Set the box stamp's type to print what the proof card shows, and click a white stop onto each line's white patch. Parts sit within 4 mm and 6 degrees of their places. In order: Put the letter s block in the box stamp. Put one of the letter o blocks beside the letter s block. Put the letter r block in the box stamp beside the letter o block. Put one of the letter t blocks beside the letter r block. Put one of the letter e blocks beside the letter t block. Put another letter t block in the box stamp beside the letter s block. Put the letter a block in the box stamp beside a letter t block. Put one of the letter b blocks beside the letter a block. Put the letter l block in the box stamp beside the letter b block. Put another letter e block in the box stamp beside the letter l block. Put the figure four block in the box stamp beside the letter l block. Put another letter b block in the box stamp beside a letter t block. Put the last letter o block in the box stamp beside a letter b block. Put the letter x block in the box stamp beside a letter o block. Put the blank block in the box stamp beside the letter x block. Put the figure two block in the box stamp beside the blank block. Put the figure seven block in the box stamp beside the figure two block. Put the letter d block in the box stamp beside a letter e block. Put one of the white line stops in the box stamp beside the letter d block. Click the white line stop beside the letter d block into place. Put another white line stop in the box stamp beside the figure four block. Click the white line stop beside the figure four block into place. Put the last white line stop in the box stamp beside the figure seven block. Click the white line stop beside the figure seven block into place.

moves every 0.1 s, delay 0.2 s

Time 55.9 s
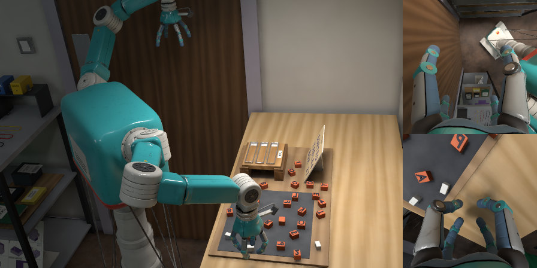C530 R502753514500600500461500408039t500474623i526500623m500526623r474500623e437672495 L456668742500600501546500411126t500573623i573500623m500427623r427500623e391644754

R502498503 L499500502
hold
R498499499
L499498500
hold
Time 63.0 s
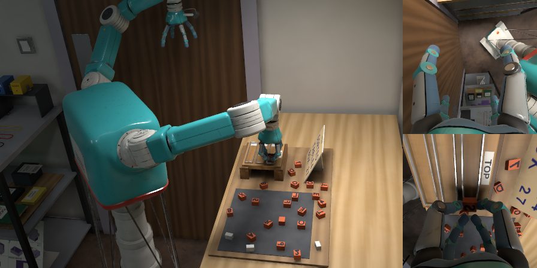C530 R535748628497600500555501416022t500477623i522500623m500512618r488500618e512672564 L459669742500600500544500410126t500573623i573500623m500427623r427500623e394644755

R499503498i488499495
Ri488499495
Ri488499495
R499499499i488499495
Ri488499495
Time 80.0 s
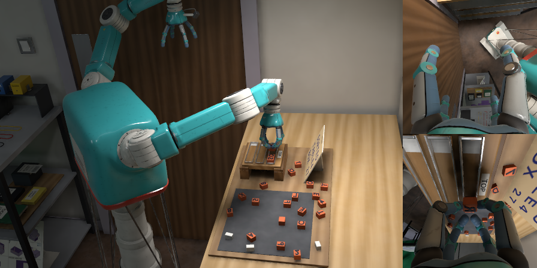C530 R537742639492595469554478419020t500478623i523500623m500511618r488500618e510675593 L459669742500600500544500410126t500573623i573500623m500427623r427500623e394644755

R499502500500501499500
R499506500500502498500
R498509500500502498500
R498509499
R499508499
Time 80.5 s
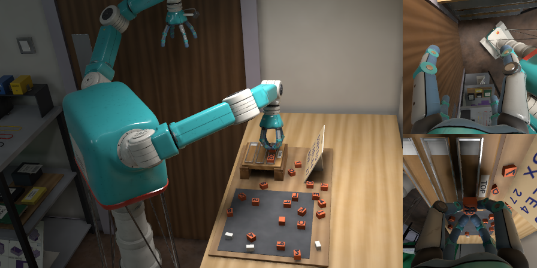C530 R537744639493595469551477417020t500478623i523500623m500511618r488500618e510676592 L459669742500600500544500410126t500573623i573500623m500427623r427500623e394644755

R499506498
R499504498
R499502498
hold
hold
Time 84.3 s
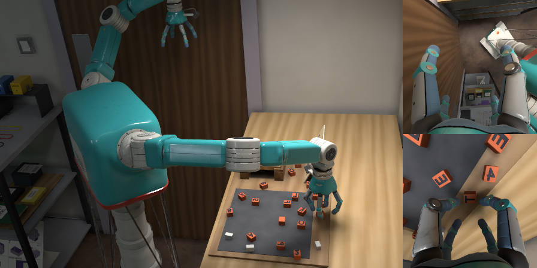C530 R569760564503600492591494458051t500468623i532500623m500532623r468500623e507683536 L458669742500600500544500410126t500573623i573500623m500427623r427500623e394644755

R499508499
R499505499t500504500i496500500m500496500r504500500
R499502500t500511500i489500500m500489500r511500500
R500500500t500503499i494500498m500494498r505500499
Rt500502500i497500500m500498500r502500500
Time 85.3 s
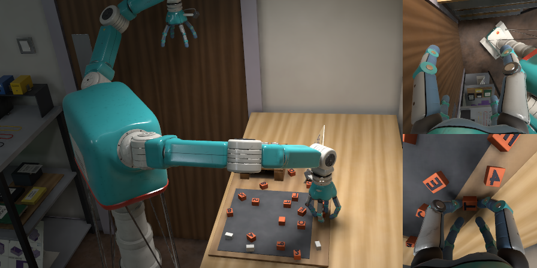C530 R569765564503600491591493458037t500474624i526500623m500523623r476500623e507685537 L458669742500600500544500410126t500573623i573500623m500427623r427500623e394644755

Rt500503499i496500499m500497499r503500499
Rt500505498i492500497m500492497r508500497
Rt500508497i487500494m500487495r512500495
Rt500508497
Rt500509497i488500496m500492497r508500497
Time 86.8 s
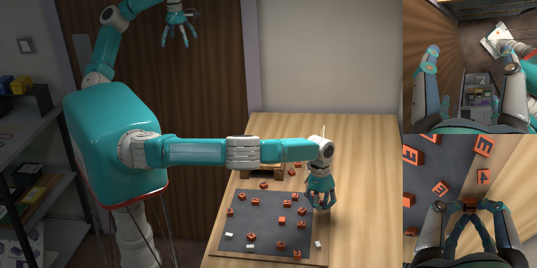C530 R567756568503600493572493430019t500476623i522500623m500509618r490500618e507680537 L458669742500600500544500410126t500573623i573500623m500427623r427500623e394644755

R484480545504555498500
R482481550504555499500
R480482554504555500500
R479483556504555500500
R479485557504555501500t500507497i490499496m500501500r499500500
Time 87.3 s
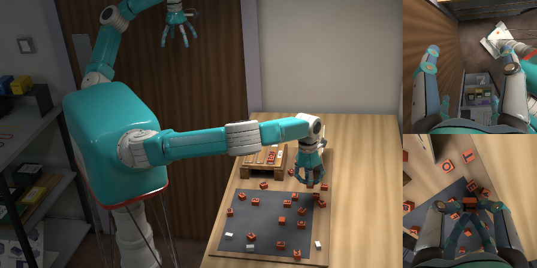C530 R561747590502600498489498401019t500477623i522500623m500509619r491500618e508673544 L458669742500600500544500410126t500573623i573500623m500427623r427500623e394644755

R479487557504555502500i491499496e503489536
R480488556504555502500e500487537
R480490553504555502500i490499496
R481493550503555503500t500508497i489499496m500499500r501500500
R482497544503555504500i489499496
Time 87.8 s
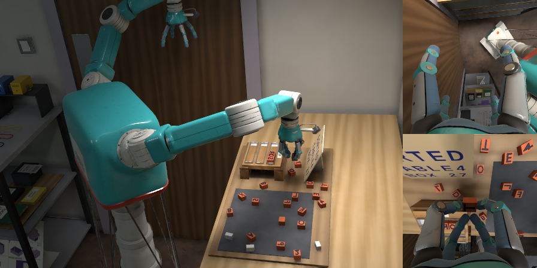C530 R551740622501600504409503459020t500476623i522500622m500509619r490500618e511667562 L459669742500600500544500410126t500573623i573500623m500427623r427500623e394644755

R484499539503555504500i489499496
R486503531503553505500i489499496
R488506523503549505500
R491509513502539504500e496497514
R494509505501527502500
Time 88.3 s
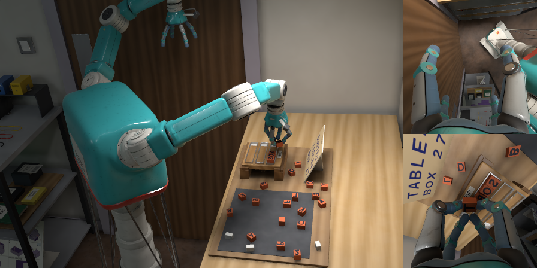C530 R543739646501600509417495556019t500477623i522500622m500509619r491500618e509664580 L458669742500600500544500410126t500573623i573500623m500427623r427500623e394644755

R496505501501514501500
Ri490499496r499500500
hold
hold
R499498500500500500500
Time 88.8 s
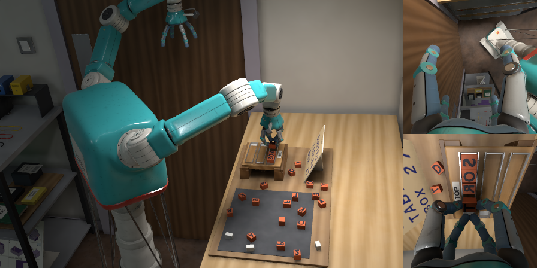C530 R540743650501599512449491585019t500477623i522500622m500509619r491500618e508663584 L458669742500600500544500410126t500573623i573500623m500427623r427500623e394644755

hold
Ri489499496r501500500
Ri489499496
R499499499i489499496
R499502500498499499500i489499496
R499506500497498498500i490499496
R499509500498497499500i490499496
R499509500499498499500i490498496
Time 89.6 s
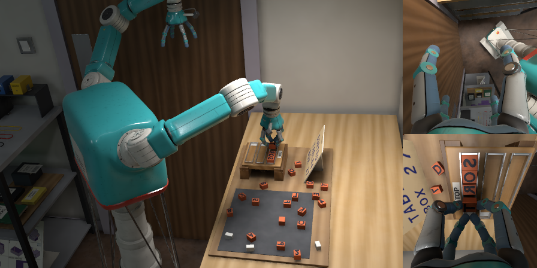C530 R540744650502600510448493585019t500477623i522500622m500509619r490500618e508664585 L459669741500600500544500410126t500573623i573500623m500427623r427500623e394644755

R499508499i490498496m500501500r499500500
R499506498i490498496
R499504497i490498496
R498502496i490498496m500500499r501500500
Ri489498496m500499500
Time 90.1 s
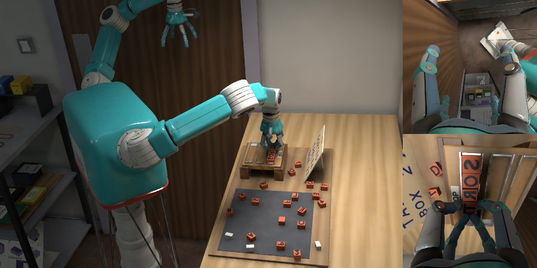C530 R540750650503600508446495584020t500477623i522500622m500509619r490500618e509666586 L458669742500600500544500410126t500573623i573500623m500427623r427500623e394644755

R499499499t500508497i489498496
Ri489498496m500499500
Ri489498496
Ri489498496
Ri490498496
Rt500504499i495499498
R499499500t500501500i499500500
Rt500498500i501500500m500502500r498500500
R500499500t500497500i503500500m500503500r497500500
R500498500t500496500i504500500m500505501r495500501
R499495499t500496500i505500500m500511502r489500502
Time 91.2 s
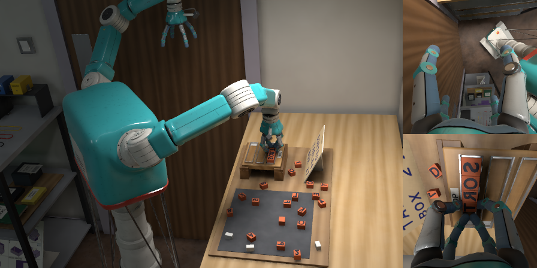C530 R540750649503600508446495584021t500475623i524500623m500509618r490500619e509666586 L458669742500600500544500410126t500573623i573500623m500427623r427500623e394644755

R499491499t500496500i505500500m500513503r487500503
R499488500t500499500i502500500m500513503r488500503
R500484496500498501500t500497500i504500500m500514503r487500503
R501479489499496502500
R504482476499491502500r493500501
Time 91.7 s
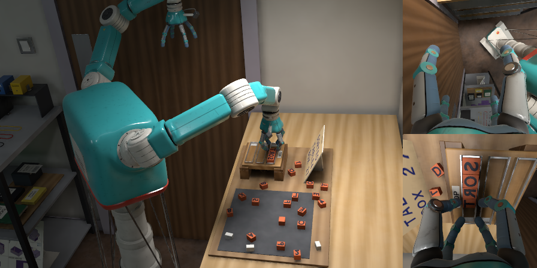C530 R540746649502600508445494584040t500470623i529500623m500523621r476500622e509665586 L458669742500600500544500410126t500573623i573500623m500427623r427500623e394644755

R506489462499485501500
R508497449499480501500m500502500
R510504440500476501500
R511511435500474501500
R511515433500472500500
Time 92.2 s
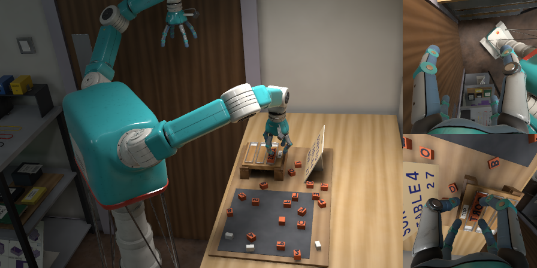C530 R543741630498600507426494567050t500468623i532500623m500532623r468500623e509662571 L458669742500600500544500410126t500573623i573500623m500427623r427500623e394644755

R511518434501471500500
R511519434501472500500e492512456
R510520438501474500500e491511463
R509519445501477500500e492512470
R508516456501482499500
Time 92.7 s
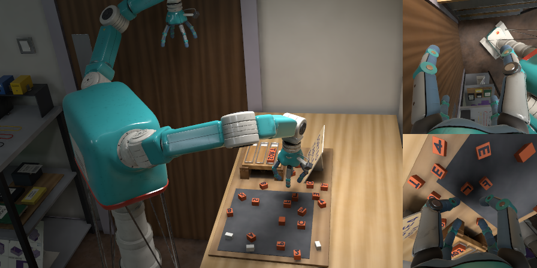C530 R548752590494600506402493516051t500468623i532500623m500532623r468500623e505669540 L459669741500600500544500410126t500573623i573500623m500427623r427500623e394644755

R506512470501488499500
R503507483500493500500
R501502494500497500500
hold
hold
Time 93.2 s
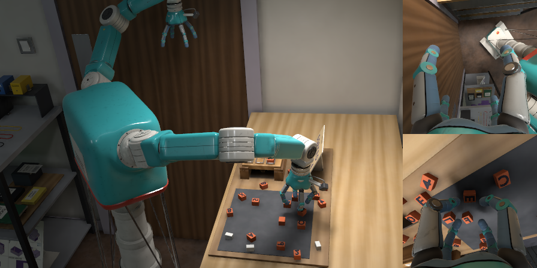C530 R550758575493600506400493496051t500468623i532500623m500532623r468500623e503673532 L458669742500600500544500410126t500573623i573500623m500427623r427500623e394644755

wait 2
R499502500500499499500
R499506500500498499500
R499509500500498500500
R499509500500498500500
R499507500
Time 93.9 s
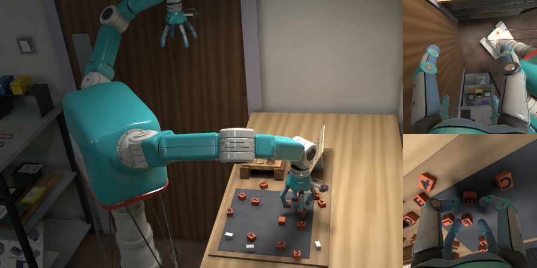C530 R550761575494600505400494493051t500468623i532500623m500532623r468500623e503674533 L458669742500600500544500410126t500573623i573500623m500427623r427500623e394644755

R499505499t500504500i497500500m500496500r504500500
R499503499t500511500i489500500m500489500r511500500
Rt500503499i495500499m500495499r505500499
Rt500502500i498500500m500498500r502500500
Rt500500501i501500500m500496500r504500500
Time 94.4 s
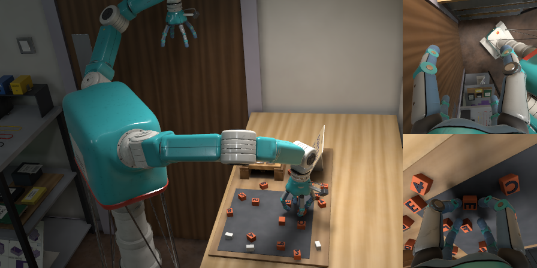C530 R550764575494600505400494492040t500474623i527500623m500527623r473500623e504675533 L458669742500600500544500410126t500573623i573500623m500427623r427500623e394644755

Rt500505499i495500499m500495499r505500499
Rt500508498i490500497m500490497r510500497
Rt500502499i499500500m500497500r502500500
Rt500503499i498500499m500498499r502500499
Rt500506498i493500497m500496498r505500498
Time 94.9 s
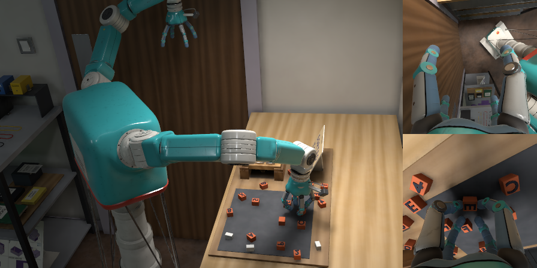C530 R550764575494600505400494492029t500477623i524500622m500519621r481500621e504675533 L458669742500600500544500410126t500573623i573500623m500427623r427500623e394644755

Rt500509497i487500495m500491496r510500496
hold
hold
hold
R500496500m500499500
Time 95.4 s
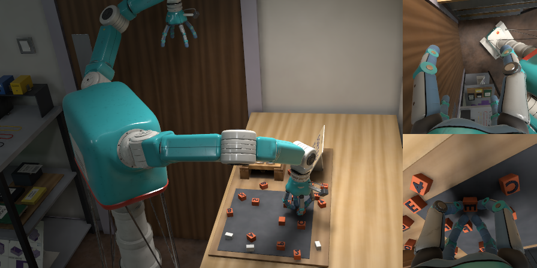C530 R550764575494600505400494492021t500478622i524500622m500512618r488500619e504675533 L458669742500600500544500410126t500573623i573500623m500427623r427500623e394644755

R500493500
R500489499
R499485501501501501500
R498482512500505500500
R497480523499509500500
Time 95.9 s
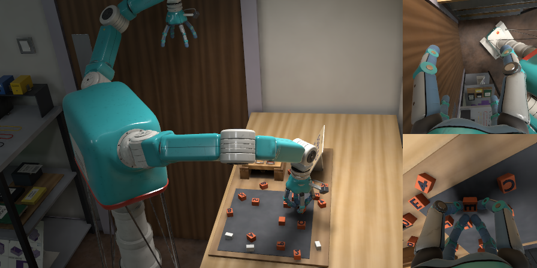C530 R550760576493600506400494493020t500478622i524500622m500511618r490500618e503674533 L458669742500600500544500410126t500573623i573500623m500427623r427500623e394644755

R495478536499514500500
R494478546499518500500e507486527
R493478554499521500500
R492478559499523500500
R491479562500525500500
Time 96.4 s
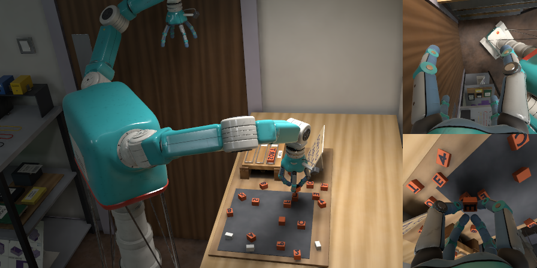C530 R549749597495600506402494521020t500478622i524500622m500511618r490500618e506668544 L458669741500600500544500410126t500573623i573500623m500427623r427500623e394644755

R491481564500526500500
R491484564500526500500
R490486563500526500500e498492552
R490490558500524499500
R491494551500522499500
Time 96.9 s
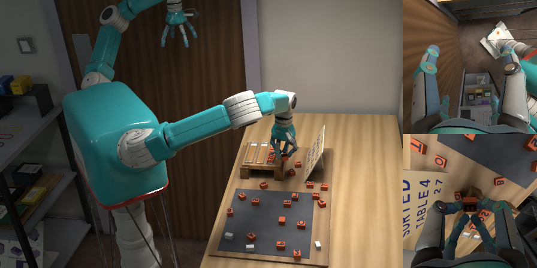C530 R545740632498600507423494564020t500478622i524500622m500511618r490500618e509663571 L459669742500600500544500410126t500573623i573500623m500427623r427500623e394644755

R493500542501519500500
R493504534501516500500
R494509521500511500500
R496510510500507499500
R498506503
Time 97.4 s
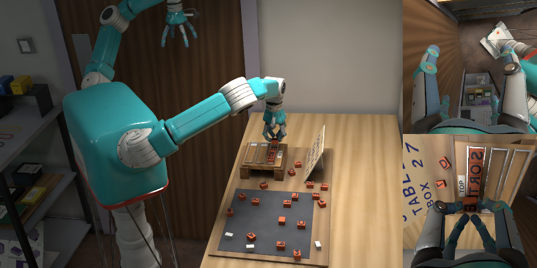C530 R542741653501600508447494585020t500478622i524500622m500511618r490500618e508664588 L459669742500600500544500410126t500573623i573500623m500427623r427500623e394644755

hold
hold
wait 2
R498502499
R498506499i489501496
R498509499499500499500i489501496
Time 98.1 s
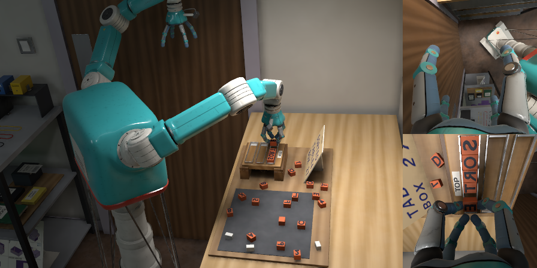C530 R542744655502600508450494587020t500478622i524500622m500511618r490500618e508666591 L459669742500600500544500410126t500573623i573500623m500427623r427500623e394644755

R499509500i489501496
R499508499i489501496
R499507498i489501496
R499504497i489501496
R498502497i489502496
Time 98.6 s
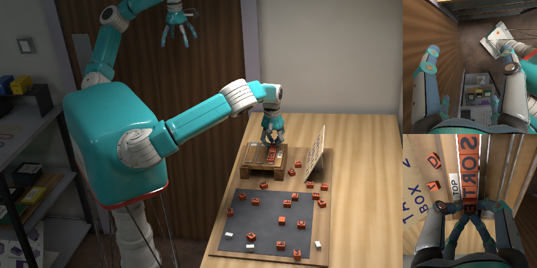C530 R542748655502600507450495587020t500478622i524500622m500511618r490500618e508668592 L459669742500600500544500410126t500573623i573500623m500427623r427500623e394644755

Ri489502496
Ri489502496
Ri489502496
Ri489502496
Rt500506498i491501497
R499499500t500502499i497500499
Rt500499500i501500500m500501500r499500500
Rt500498500i502500500m500502500r498500500
Rt500497500i503500500m500504501r496500501
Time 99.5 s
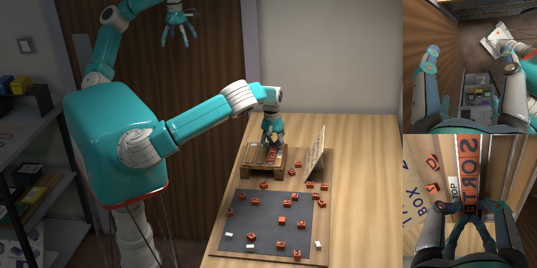C530 R541750654503600507450496587020t500478623i524500622m500511618r490500618e508668592 L458669742500600500544500410126t500573623i573500623m500427623r427500623e394644755

R499497499t500496500i503500500m500505501r495500501
R499494499i503500500
R500489500t500497500m500502500r498500500
R500486499501501500500t500497500i503500500m500508501r491500501
R503482490502506501500t500493500i507500500m500515503r484500503
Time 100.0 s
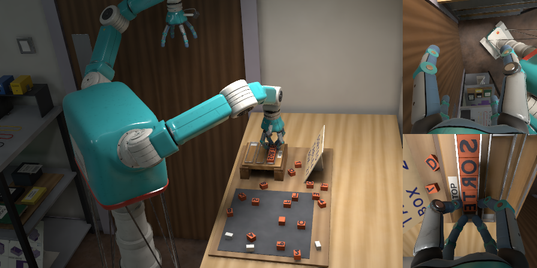C530 R541749654502600507450495587029t500473623i528500622m500515619r486500619e508668592 L459669742500600500544500410126t500573623i573500623m500427623r427500623e394644755

R507480479504511503500t500493501i506500501m500516504r483500504
R512483465506514503500m500513503r487500503
R515489453508517504500r492500502
R518495443509519505500t500499500m500504501
R521501438510519505500
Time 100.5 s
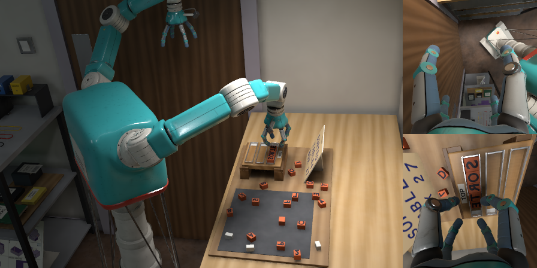C530 R545741643501599514467487593053t500466623i534500623m500532623r468500623e509662575 L458669742500600500544500410126t500573623i573500623m500427623r427500623e394644755

R525506436510518506500
R528510437509517506500m500501500r499500500
R532514443509516506500
R535516452508513505500
R537517463507510504500
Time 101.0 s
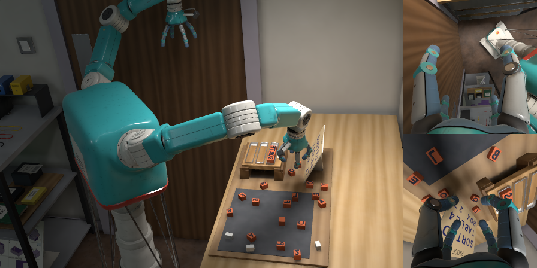C530 R558744609499595532502468595056t500465623i535500623m500535623r465500623e507668546 L458669741500600500544500410126t500573623i573500623m500427623r427500623e394644755

R537518476505506502500
R535518491503502500500
R531515504501499498500
R522511516499495495500
R514507523498491492500
